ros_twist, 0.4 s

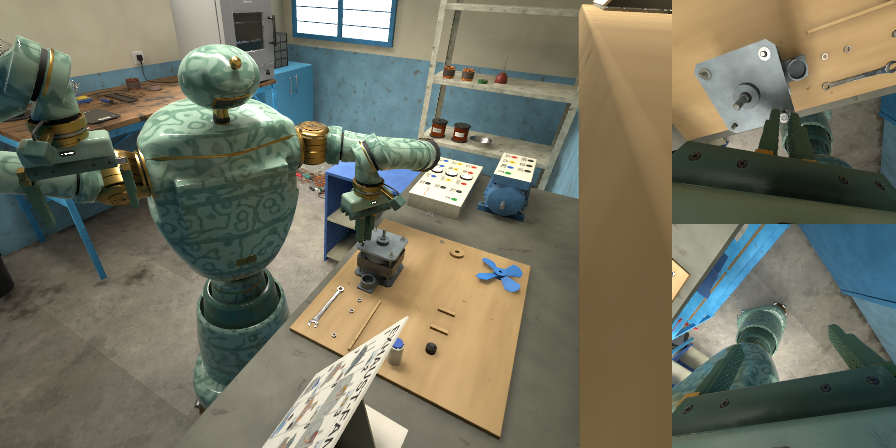R 318 -278 316, 0 0 -100, 0 -100 0, 110. L 389 233 133, 0 0 -100, -1 -100 0, 12. Base. Camera 946 -193 633, -71 44 -56, 51 86 3

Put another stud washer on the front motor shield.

right_twist: {linear: {x: 0.000, y: 0.000, z: 0.000}, angular: {x: 0.00, y: 0.00, z: 0.00}}
right_gripper: {position: 0.110}
left_twist: {linear: {x: -0.002, y: -0.001, z: -0.024}, angular: {x: 0.00, y: 0.00, z: 0.00}}
left_gripper: {position: 0.009}
cmd_vel: {linear: {x: 0.000, y: 0.000}, angular: {z: 0.000}}
